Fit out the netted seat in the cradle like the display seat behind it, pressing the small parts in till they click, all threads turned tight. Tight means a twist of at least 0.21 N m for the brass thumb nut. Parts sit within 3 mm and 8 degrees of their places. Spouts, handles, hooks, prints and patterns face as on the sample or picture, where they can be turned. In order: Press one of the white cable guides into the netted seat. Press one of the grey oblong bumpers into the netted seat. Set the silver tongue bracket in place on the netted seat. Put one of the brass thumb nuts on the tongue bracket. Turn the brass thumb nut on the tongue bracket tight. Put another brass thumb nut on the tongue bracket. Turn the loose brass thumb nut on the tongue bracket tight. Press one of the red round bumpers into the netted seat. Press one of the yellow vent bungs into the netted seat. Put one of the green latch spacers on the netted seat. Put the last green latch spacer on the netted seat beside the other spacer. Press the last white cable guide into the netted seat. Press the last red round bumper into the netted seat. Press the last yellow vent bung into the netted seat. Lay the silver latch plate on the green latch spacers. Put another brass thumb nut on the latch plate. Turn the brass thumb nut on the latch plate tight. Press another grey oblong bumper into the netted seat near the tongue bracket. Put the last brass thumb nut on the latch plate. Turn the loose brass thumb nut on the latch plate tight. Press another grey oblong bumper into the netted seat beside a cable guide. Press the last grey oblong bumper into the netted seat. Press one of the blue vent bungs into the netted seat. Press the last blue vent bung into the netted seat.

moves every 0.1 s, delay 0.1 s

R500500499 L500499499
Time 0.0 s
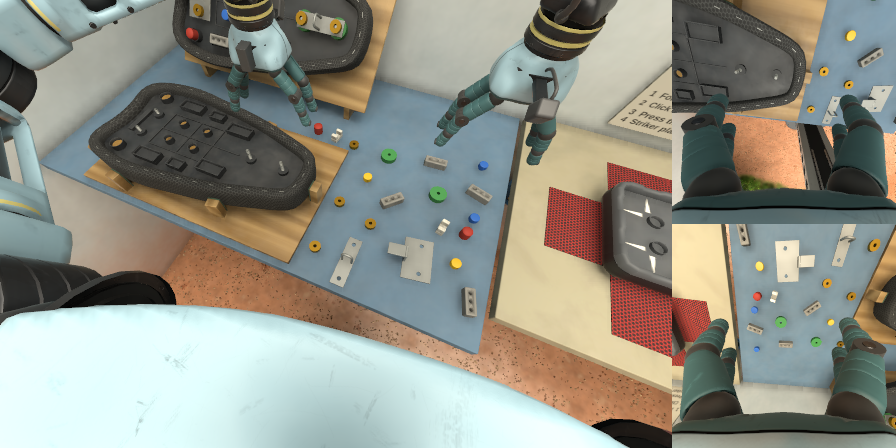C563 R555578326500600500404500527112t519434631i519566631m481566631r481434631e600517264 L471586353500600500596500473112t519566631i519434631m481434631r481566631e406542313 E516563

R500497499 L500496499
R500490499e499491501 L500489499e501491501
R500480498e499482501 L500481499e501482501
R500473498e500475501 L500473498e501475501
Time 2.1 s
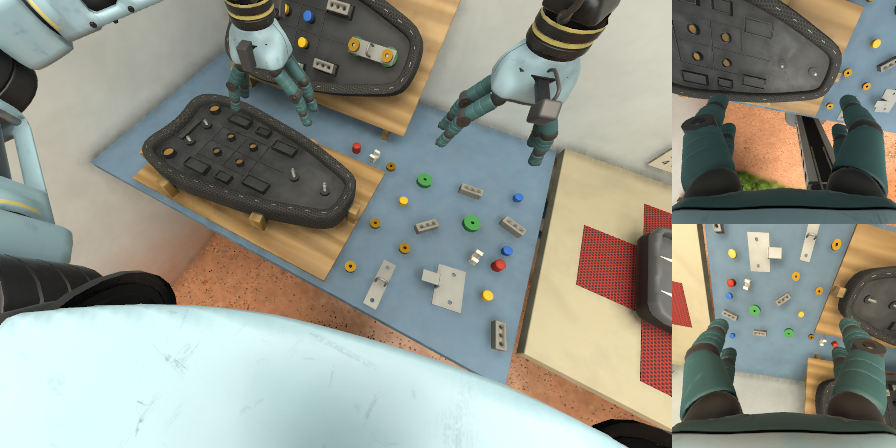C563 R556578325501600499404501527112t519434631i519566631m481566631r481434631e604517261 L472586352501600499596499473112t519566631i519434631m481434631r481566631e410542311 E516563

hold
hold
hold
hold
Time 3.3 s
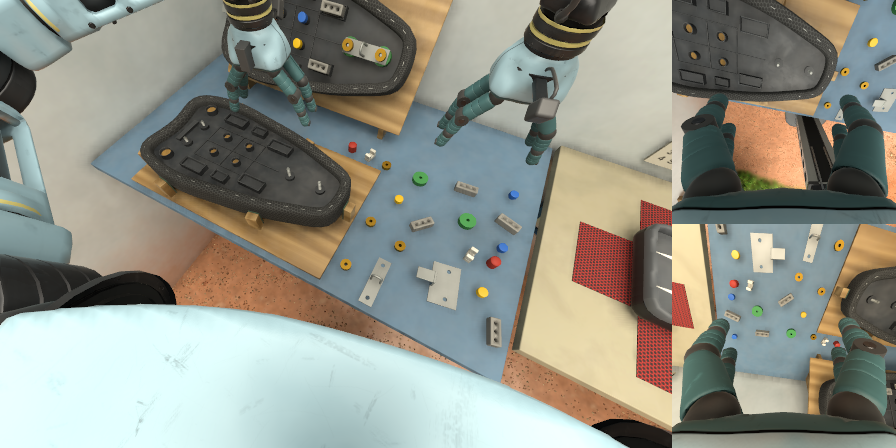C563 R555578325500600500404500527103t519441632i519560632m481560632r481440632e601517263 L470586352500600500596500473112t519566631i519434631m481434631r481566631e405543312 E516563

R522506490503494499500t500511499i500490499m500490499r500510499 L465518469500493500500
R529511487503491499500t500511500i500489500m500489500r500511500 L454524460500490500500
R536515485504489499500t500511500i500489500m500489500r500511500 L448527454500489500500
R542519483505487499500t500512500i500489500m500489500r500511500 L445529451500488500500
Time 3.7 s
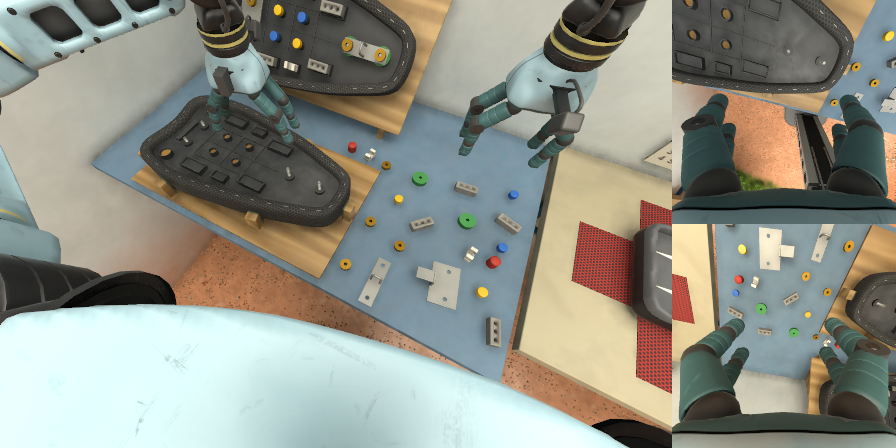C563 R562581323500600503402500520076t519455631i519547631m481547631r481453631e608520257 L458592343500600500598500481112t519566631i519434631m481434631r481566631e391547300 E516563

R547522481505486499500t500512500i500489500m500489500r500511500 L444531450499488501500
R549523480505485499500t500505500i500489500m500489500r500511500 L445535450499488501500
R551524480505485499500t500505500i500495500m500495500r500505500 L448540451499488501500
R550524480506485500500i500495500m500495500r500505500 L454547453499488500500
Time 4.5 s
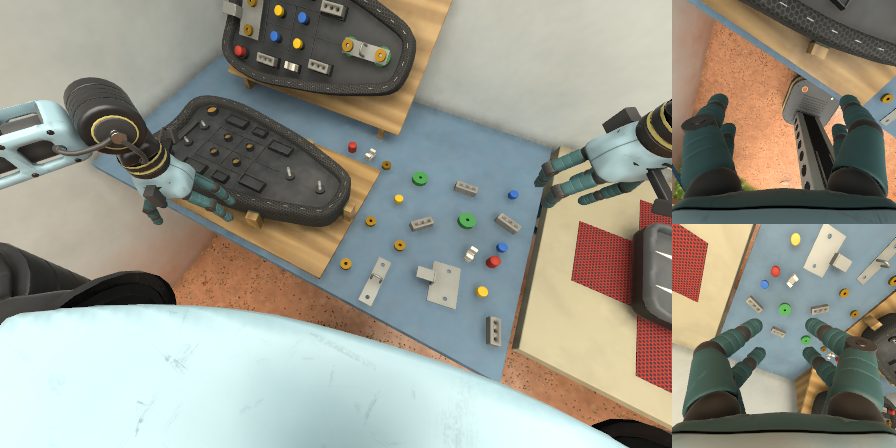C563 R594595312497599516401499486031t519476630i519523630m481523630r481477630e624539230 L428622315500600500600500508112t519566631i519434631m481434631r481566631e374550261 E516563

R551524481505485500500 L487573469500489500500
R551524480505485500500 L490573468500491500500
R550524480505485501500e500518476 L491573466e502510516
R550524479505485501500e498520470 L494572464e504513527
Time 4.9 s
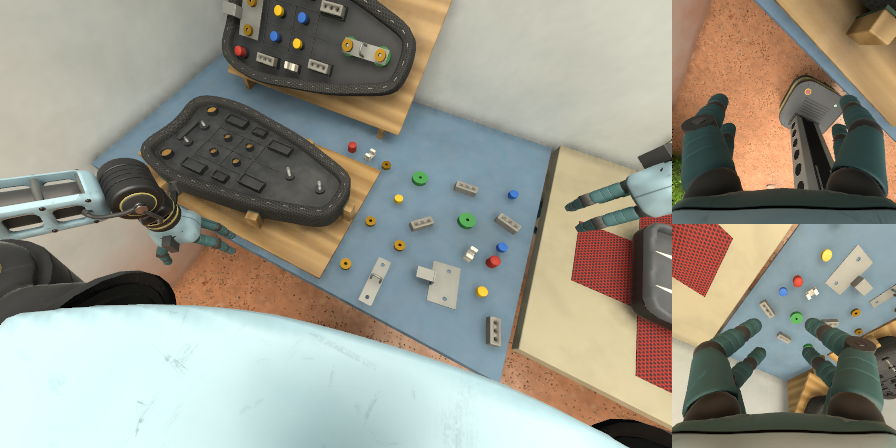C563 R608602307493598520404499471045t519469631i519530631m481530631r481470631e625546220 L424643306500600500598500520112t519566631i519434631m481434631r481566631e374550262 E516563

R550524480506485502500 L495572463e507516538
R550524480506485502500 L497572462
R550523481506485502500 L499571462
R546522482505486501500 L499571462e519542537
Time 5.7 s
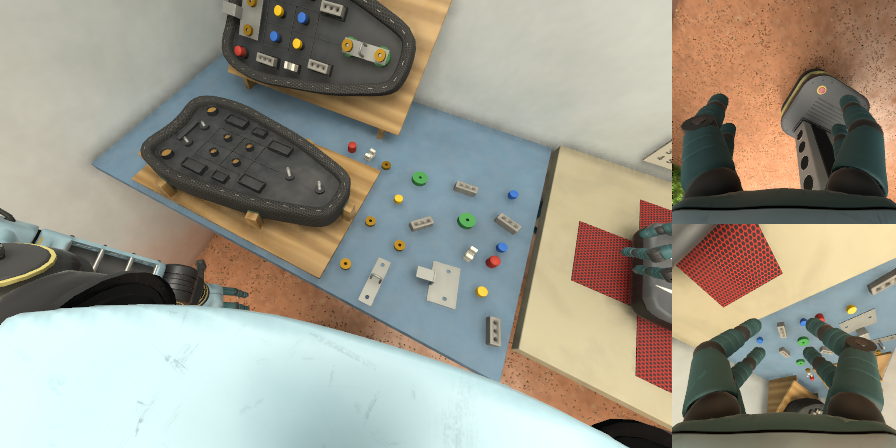C563 R639617295480594527419499442046t519469631i519530631m481530631r481470631e623553210 L422692283500600500598500521112t519566631i519434631m481434631r481566631e384572285 E516563

R510505495501497500500 L501535482e501535465
R508505496501497500500 L500537480e501537452
R505505497 L499543478e506542439
R503505498 L497550475e514546429
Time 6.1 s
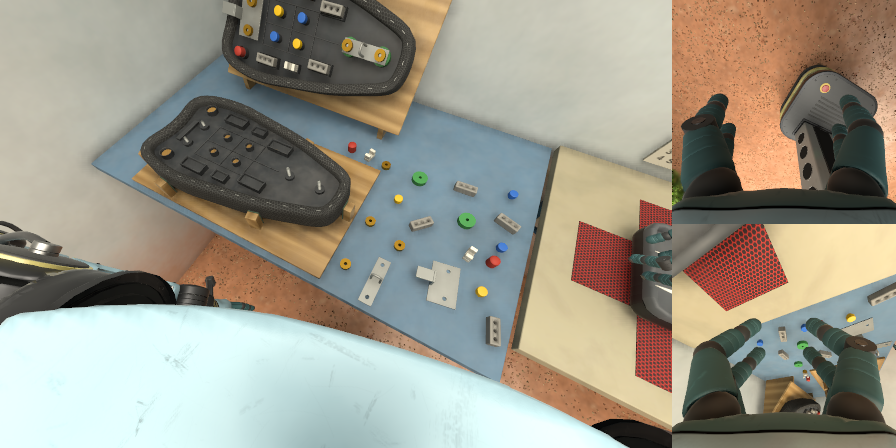C563 R642619294479594527421500439046t519469631i519530631m481530631r481470631e624553210 L423703278500600500598500521112t519566631i519434631m481434631r481566631e385582276 E516563

L495558472e528550422
R500502499 L493565467501499501500e544551425
L493566464e554548441
L496562464500499501500e557543466
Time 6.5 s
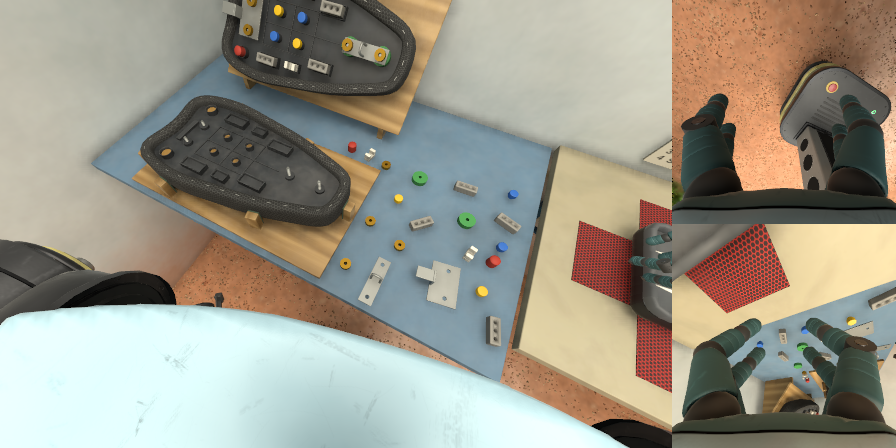C563 R643621294479594527421500438046t519469631i519530631m481530631r481470631e624553211 L423721271501600500598499521112t519566631i519434631m481434631r481566631e392598254 E516563

L500549471
L503535481
L502520490
L501510496
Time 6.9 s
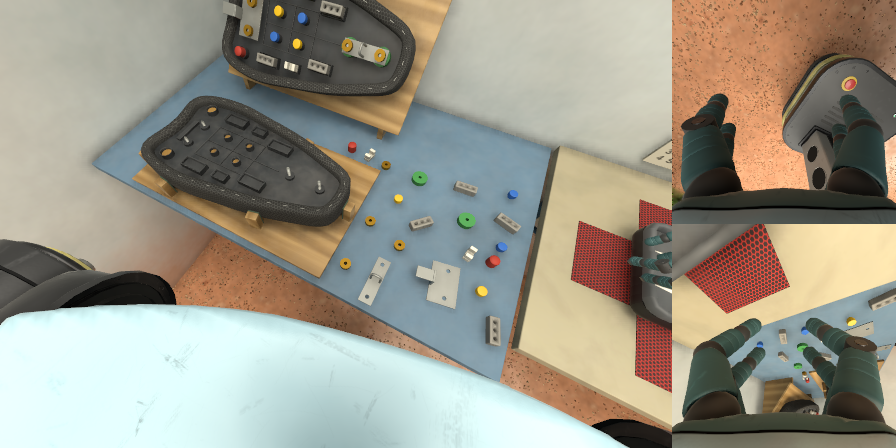C563 R643621294479594527421500438046t519469631i519530631m481530631r481470631e624553211 L422738261500600500598500522112t519566631i519434631m481434631r481566631e408610247 E516563

hold
hold
hold
hold
hold
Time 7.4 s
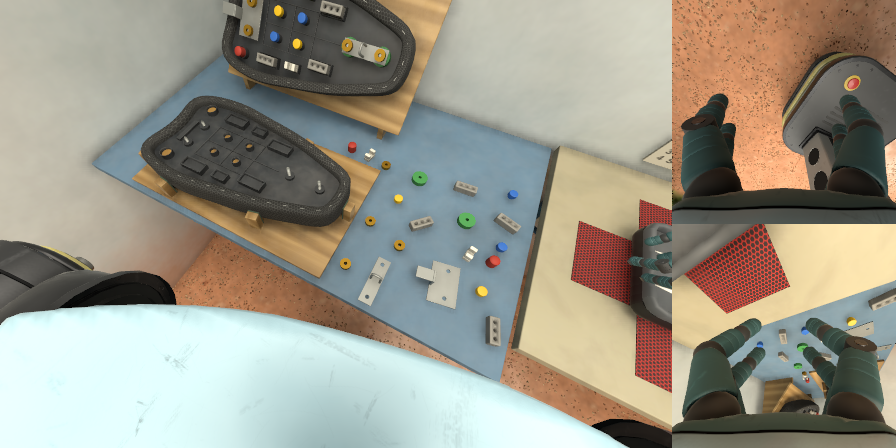C563 R643621294479594527421500438046t519469631i519530631m481530631r481470631e624553211 L422741260500600500598500522112t519566631i519434631m481434631r481566631e411611247 E516563

hold
R498498499
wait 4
E506494
E524476
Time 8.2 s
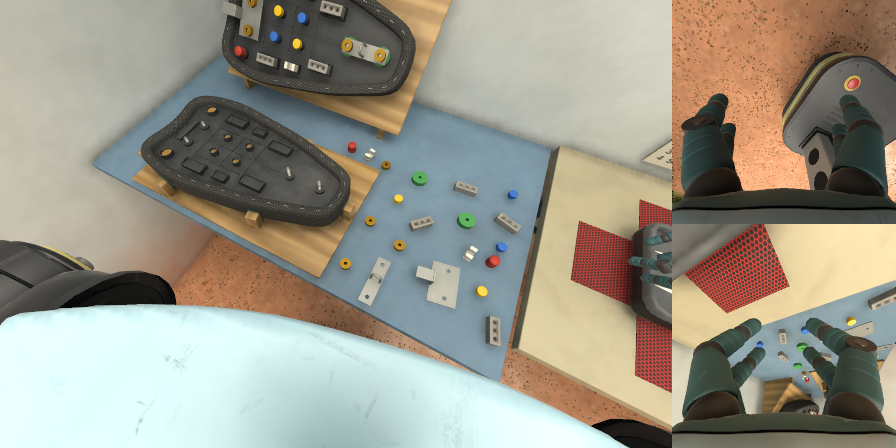C562 R643621294479594527421500438046t519469631i519530631m481530631r481470631e624553211 L422741260500600500598500522112t519566631i519434631m481434631r481566631e411611247 E516563

E544456
E552448
E540460
hold
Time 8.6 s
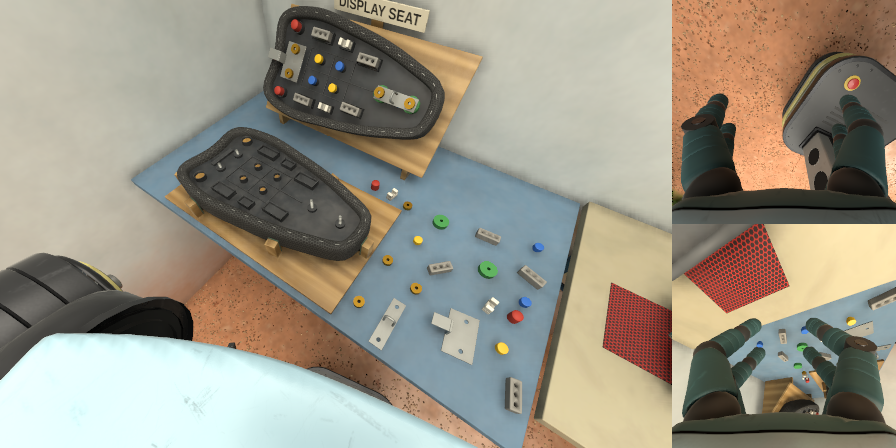C553 R651623266484594530412500453046t519469631i519530631m481530631r481470631e618556188 L428743271500600500600500505112t519566631i519434631m481434631r481566631e414614260 E526553

hold
hold
hold
hold
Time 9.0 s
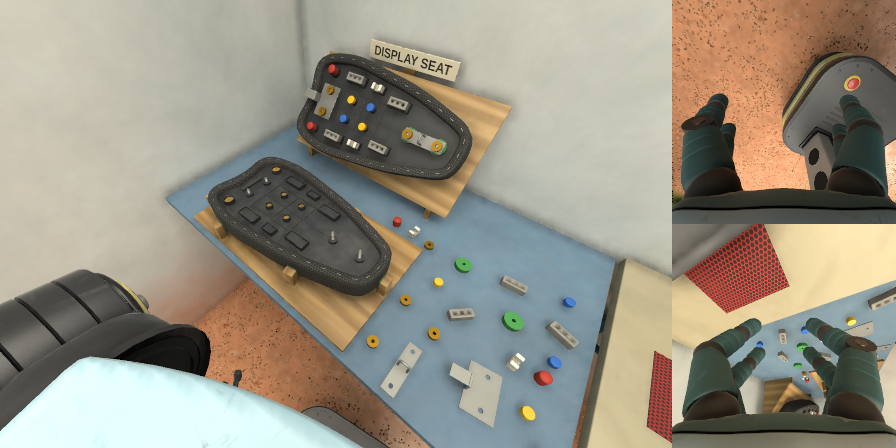C550 R652624258485594531410500457046t519469631i519530631m481530631r481470631e615557181 L430744274500600500600500500112t519566631i519434631m481434631r481566631e416615263 E529550

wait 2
B501503501
B504510502
B507519504
B510527507
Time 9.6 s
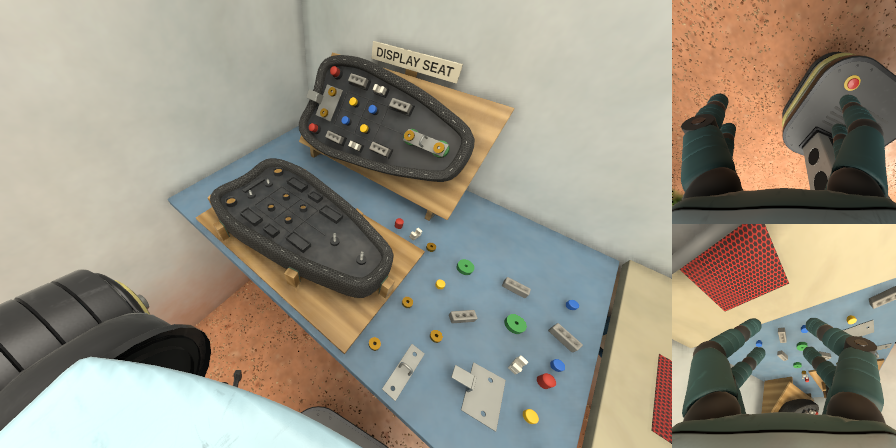C550 R652625258485594531410500457046t519469631i519530631m481530631r481470631e614557182 L429744275500600500600500500112t519566631i519434631m481434631r481566631e415615265 E529550

B513534509
B516541510
B518547511
B519552512
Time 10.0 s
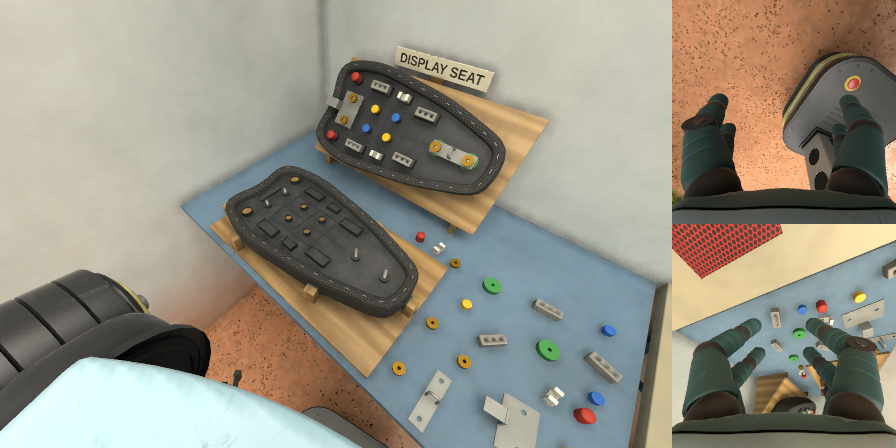C550 R652624258485594531410500457046t519469631i519530631m481530631r481470631e616557179 L429744274500600500600500500112t519566631i519434631m481434631r481566631e417615262 E529550

B521557514
B522561515
B523563515
B524564515
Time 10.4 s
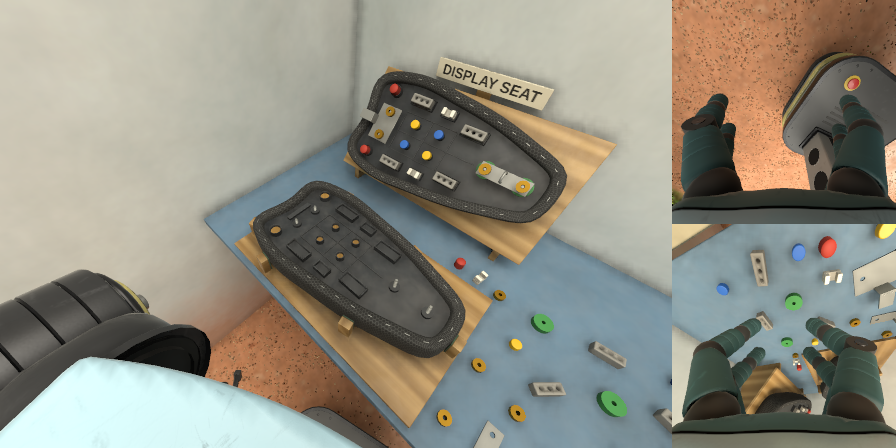C550 R652624258485594531410500457046t519469631i519530631m481530631r481470631e617557178 L429744274500600500600500500112t519566631i519434631m481434631r481566631e418615261 E529550

B524565516
B524565516
B523563515
B523561515
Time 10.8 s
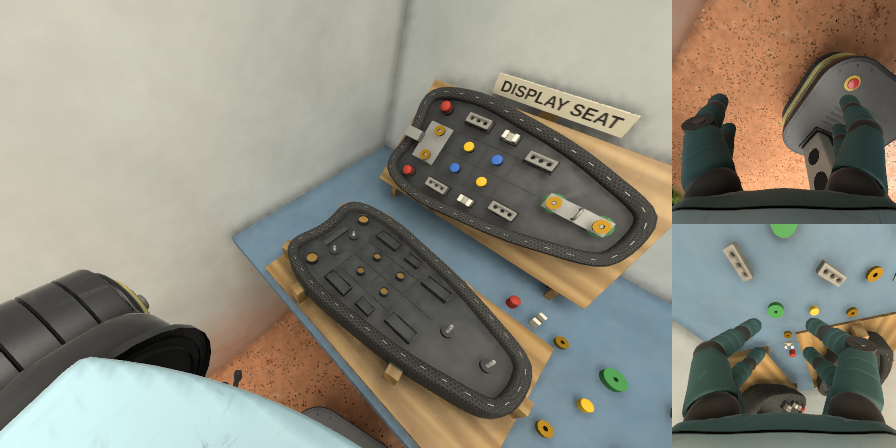C550 R652624258485594531410500457046t519469631i519530631m481530631r481470631e617557177 L430744274500600500600500500112t519566631i519434631m481434631r481566631e418615261 E529550

B521558514
B520553513
B518547511
B516541510
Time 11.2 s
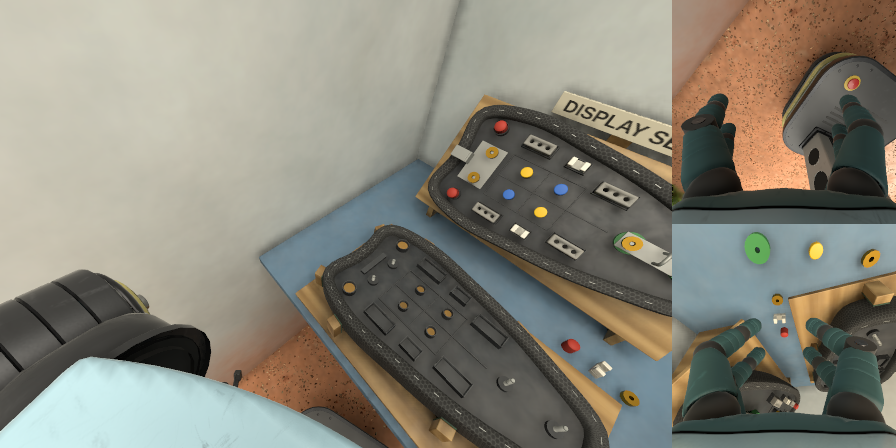C550 R652624257485594531410500457046t519469631i519530631m481530631r481470631e617556178 L430744273500600500600500500112t519566631i519434631m481434631r481566631e418615261 E529550

B513535509
B510528507
B507520505
B505512503
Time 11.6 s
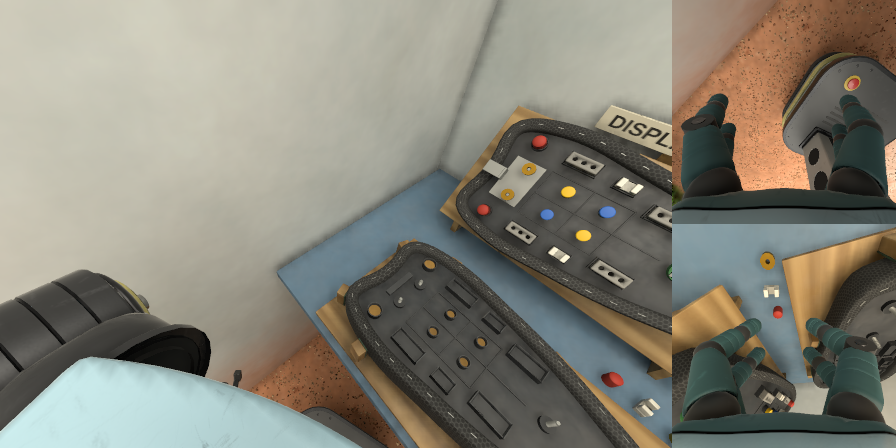C550 R652624257486594531410500457046t519469631i519530631m481530631r481470631e616557179 L430744273500600500600500500112t519566631i519434631m481434631r481566631e417615262 E529550

hold
hold
hold
hold
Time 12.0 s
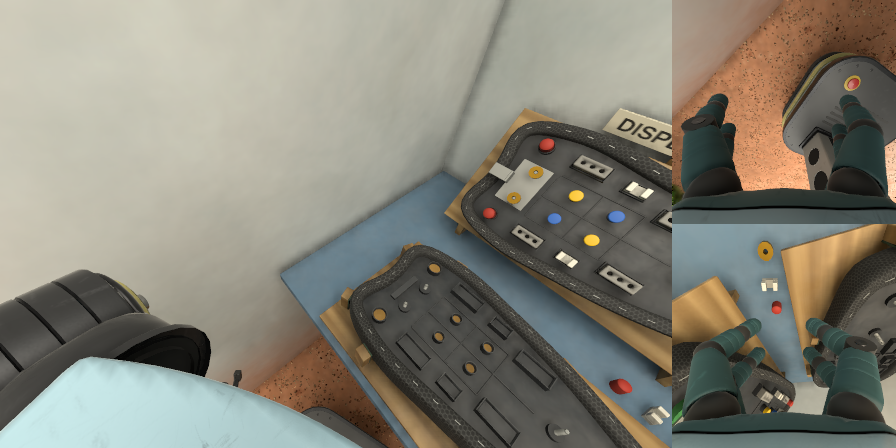C550 R652624258485594531410500457046t519469631i519530631m481530631r481470631e615557181 L430744274500600500600500500112t519566631i519434631m481434631r481566631e415615263 E529550

hold
hold
E491500
E468500
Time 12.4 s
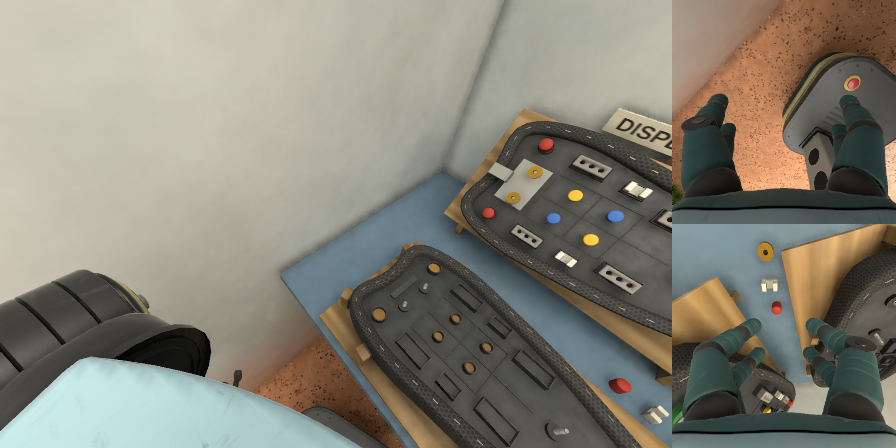C550 R652624258485594531410500457046t519469631i519530631m481530631r481470631e615557181 L430744273500600500600500500112t519566631i519434631m481434631r481566631e416615263 E528550

E436500
E403500
E378500
E365500
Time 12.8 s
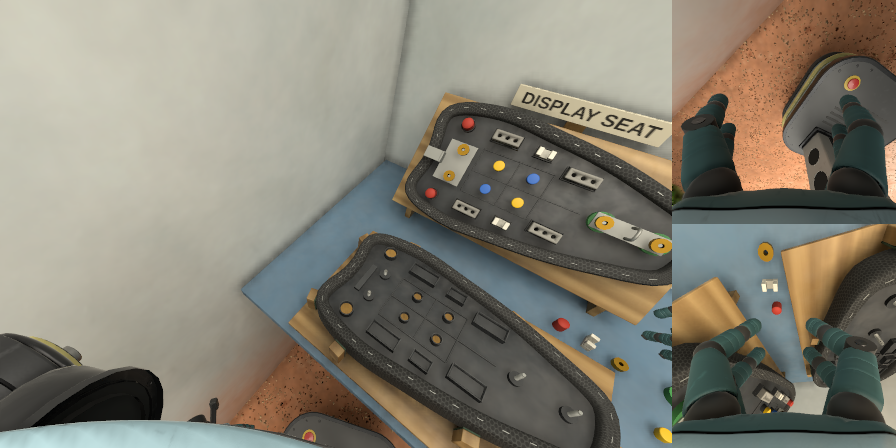C550 R633624311475594524431500428046t519469631i519530631m481530631r481470631e626557226 L420744247500600500594500535112t519566631i519434631m481434631r481566631e410615232 E508550

E366500
E380500
E407500
E442500
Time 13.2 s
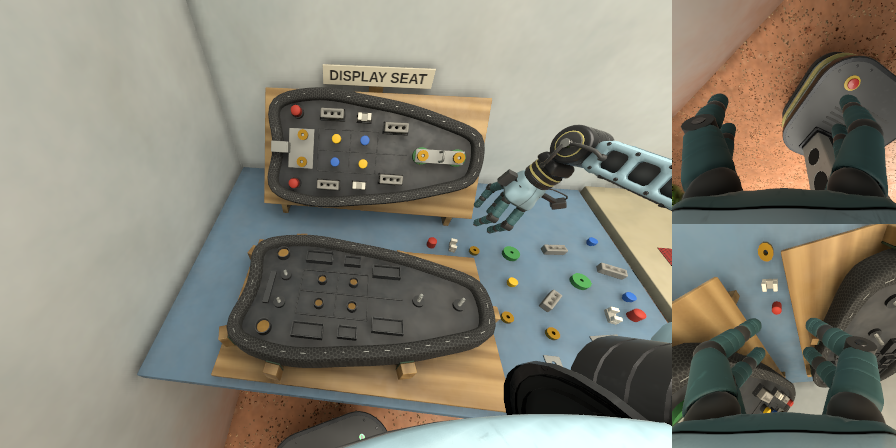C550 R574624369466594508477500403046t519469631i519530631m481530631r481470631e611557292 L423744204500600500562500578112t519566631i519434631m481434631r481566631e423615187 E477550

hold
hold
hold
hold
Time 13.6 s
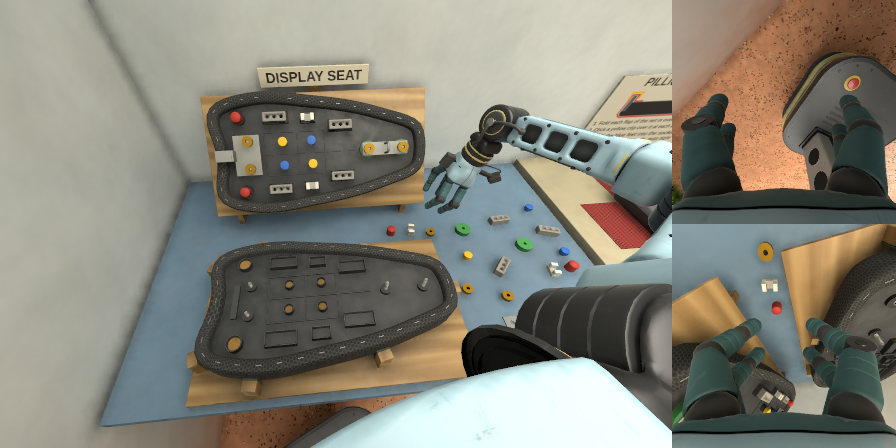C550 R561624376466594504487500401046t519469631i519530631m481530631r481470631e605557303 L427744197500600500554500584112t519566631i519434631m481434631r481566631e428615180 E471550

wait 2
R500501502
R500504506
R500515513500498500500
R499526519e481495524
R499533519500497499500e478500526 Le500500500
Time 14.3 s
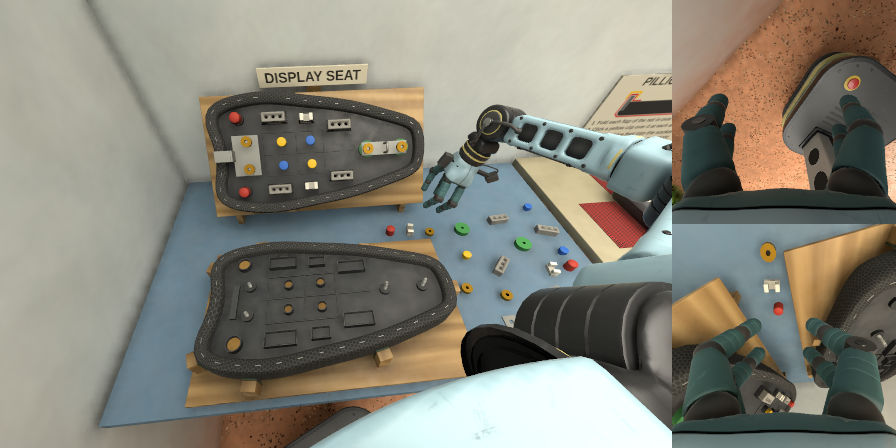C550 R561627378466594504488500401046t519469631i519530631m481530631r481470631e601555308 L427744197500600500554500584112t519566631i519434631m481434631r481566631e428615180 E471550

R497536516
R492541510
R487545505
R485543502
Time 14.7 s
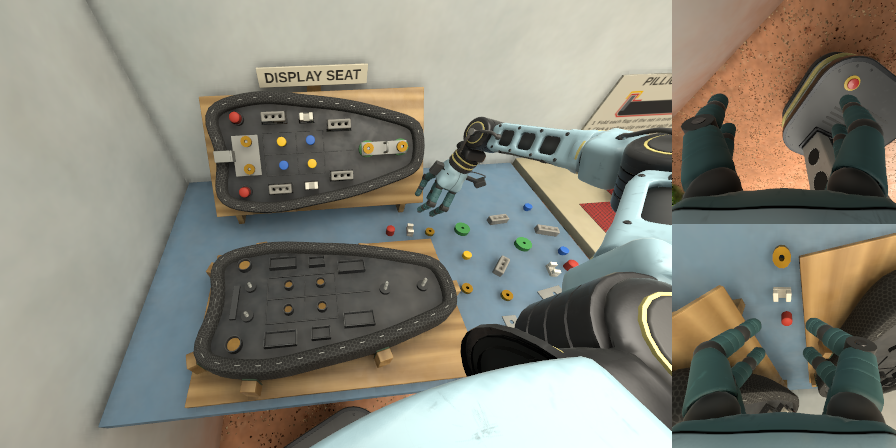C550 R560638383466594502490499400046t519469631i519530631m481530631r481470631e596556313 L427744197500600500554500584112t519566631i519434631m481434631r481566631e428615180 E471550

R486537500501500500500
R490527499
R493517499
R496509499
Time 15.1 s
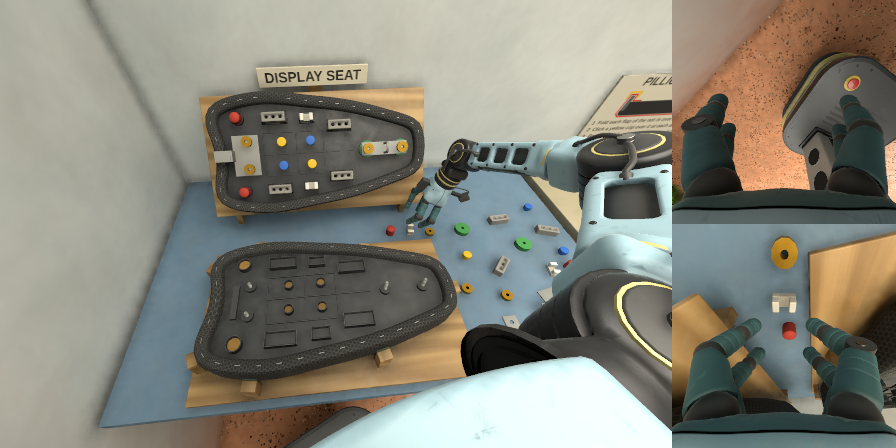C550 R555651384466594503491499400046t519469631i519530631m481530631r481470631e590560319 L427744197500600500554500584112t519566631i519434631m481434631r481566631e428615180 E471550

hold
hold
hold
R500503499500501500500
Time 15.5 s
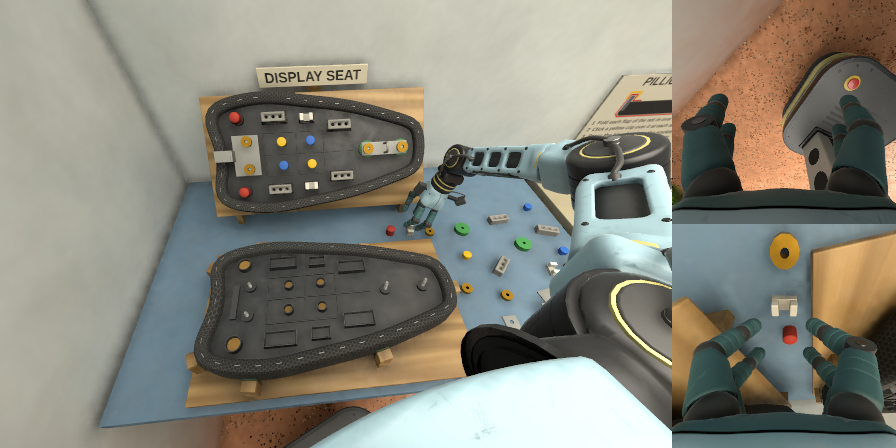C550 R555653384466594503490500400046t519469631i519530631m481530631r481470631e589561319 L427744197500600500554500584112t519566631i519434631m481434631r481566631e428615180 E471550

R499508498
R497515498500502500500
R495519499
R494520499
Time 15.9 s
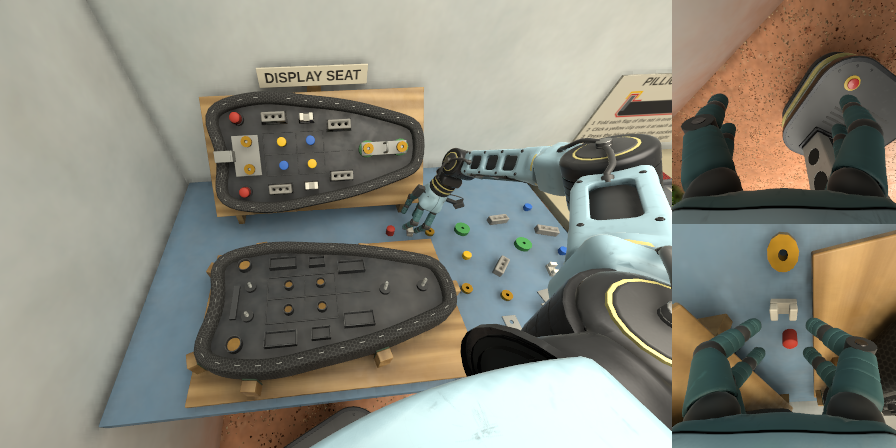C550 R554656384466594503489500401046t519469631i519530631m481530631r481470631e588562320 L427744197500600500554500584112t519566631i519434631m481434631r481566631e428615180 E471550

R493519500501501500500
R494516499
R495512499t500506500i500494500m500494500r500506500
Rt500504499i500494499m500494499r500506499
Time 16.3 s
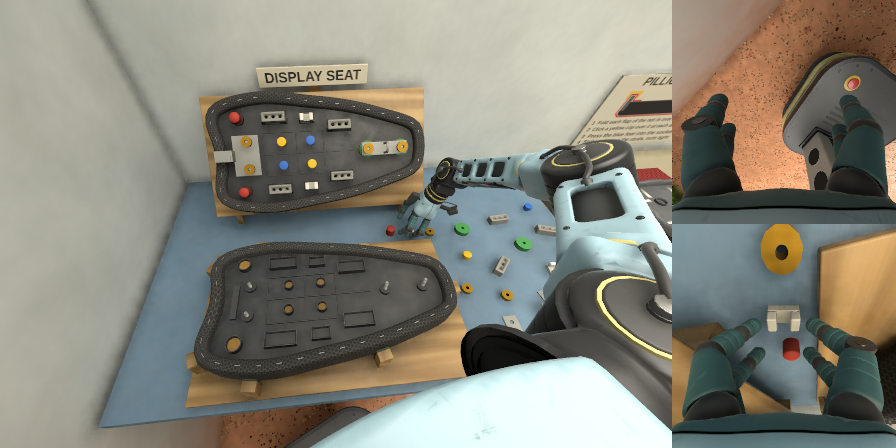C550 R552663384466594504488500401044t519470631i519530631m481530631r481470631e584565322 L427744197500600500554500584112t519566631i519434631m481434631r481566631e428615180 E471550

R499503499t500518495i500473491m500473491r500527491
Rt500505500i500495500m500495500r500505500
Rt500498501i500503501m500498501r500502501
Rt500514496i500478492m500486495r500514495
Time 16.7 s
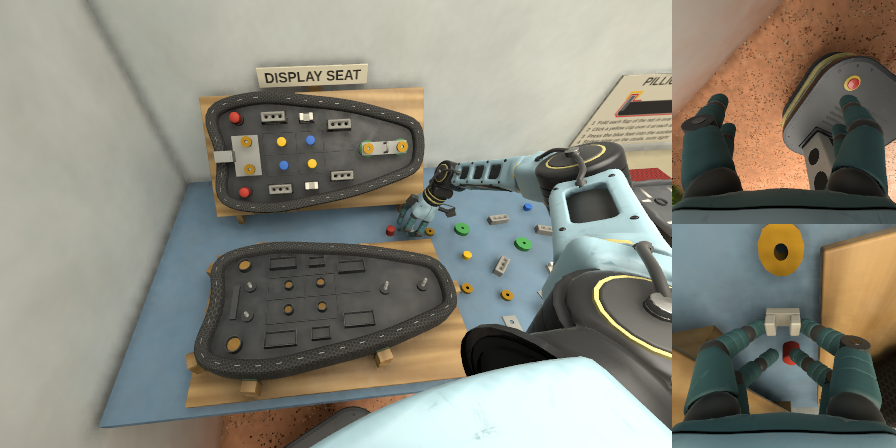C550 R552664384466594504488500401032t519475631i519523631m481517630r481483630e584566322 L427744197500600500554500584112t519566631i519434631m481434631r481566631e428615180 E471550

Rt500530486i500457474m500463476r500537476
Rt500538478i500449459m500456462r500544462
Rt500533482i500453466m500471476r500529476
Rt500532484i500454469m500473480r500527480
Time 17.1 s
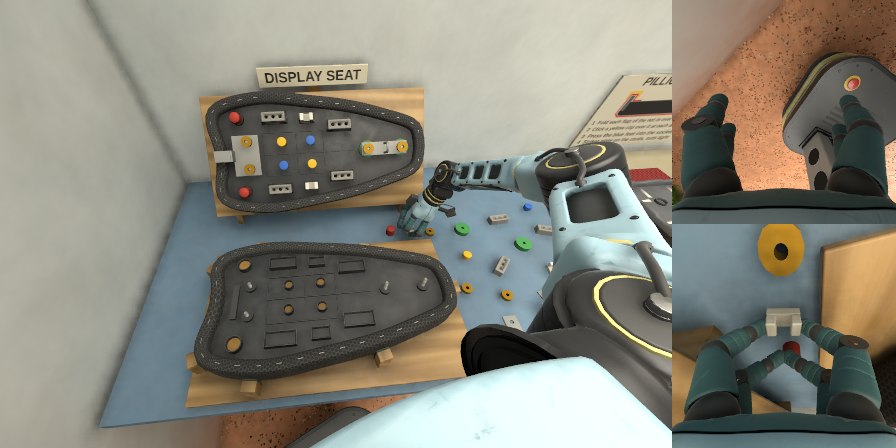C550 R552664384466594504488500401027t519478629i519521630m481505625r481495625e584566322 L427744197500600500554500584112t519566631i519434631m481434631r481566631e428615180 E471550

Rt500529487i500456473m500475483r500525483
Rt500528488i500458475m500477485r500523485
Rt500526489i500459476m500478486r500522486
Rt500525490i500461478m500480487r500520487
Rt500524491i500463481m500481489r500519489
R501495499t500523492i500464482m500483490r500517490
R504488499t500522492i500465483
R509474498t500521492i500466484m500485491r500515491
R516457497t500519493i500469486m500487493r500513493
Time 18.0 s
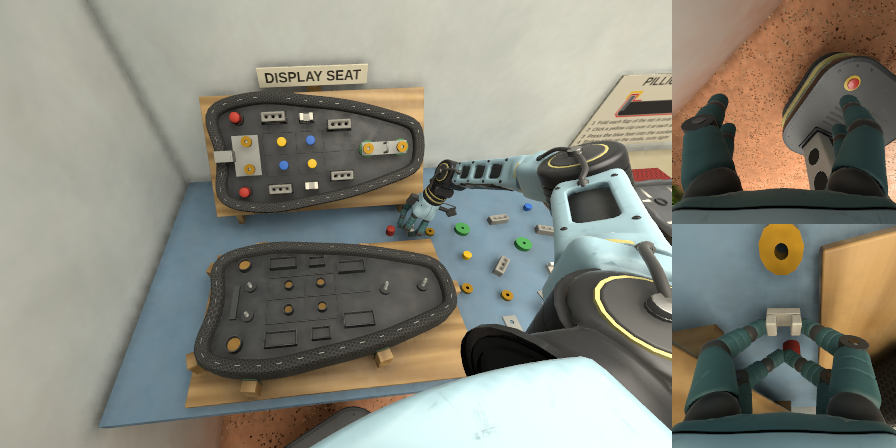C550 R552662384466594504488500401027t519478630i519522631m481505626r481495626e586564321 L427744197500600500554500584112t519566631i519434631m481434631r481566631e428615180 E471550

R520443496t500518494i500471487m500489494r500511494
R522437496t500517495i500472488m500490495r500510495
R516444493500498500500t500516495i500473489m500491496r500509496
R505458487499494500500i500474489m500492496r500508496
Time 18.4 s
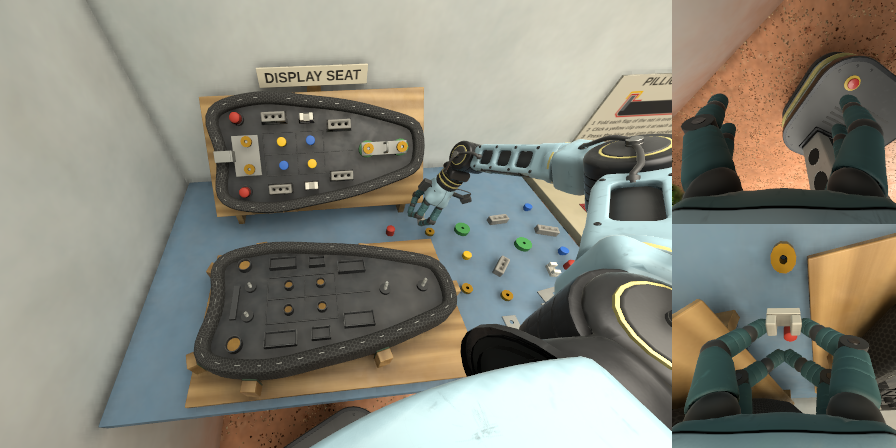C550 R558647384466594505488501401028t519478630i519522631m481506626r481494626e593559316 L427744197500600500554500584112t519566631i519434631m481434631r481566631e428615180 E471550

R488473476499487500500t500515495i500475490m500493496r500507496
R472483462499478500500t500514496i500476491m500494497r500506497
R459489449500470500500i500477491
R451490440500464500500m500495497r500505497
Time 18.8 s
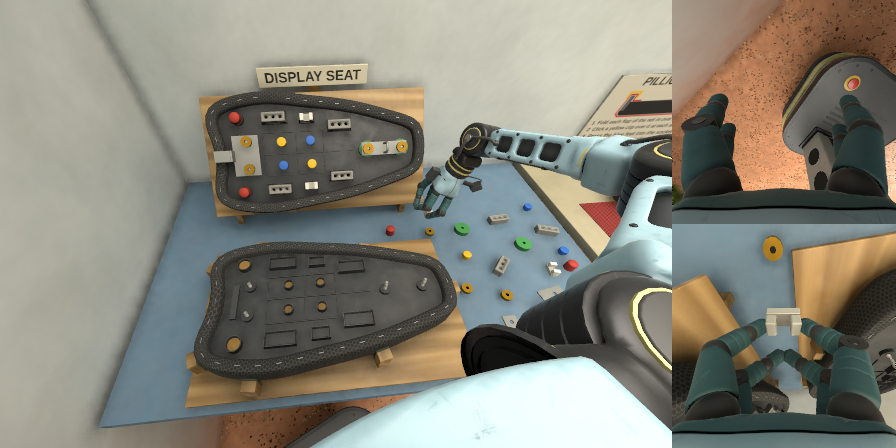C550 R556636377466594500500500400028t519478630i519522631m481506626r481494626e599556310 L427744197500600500554500584112t519566631i519434631m481434631r481566631e428615180 E471550

R448491435500461500500
R446491433499460500500
R446491433499460501500
R445491433499460501500i500475490m500493497r500507497e489494513 Le500500500
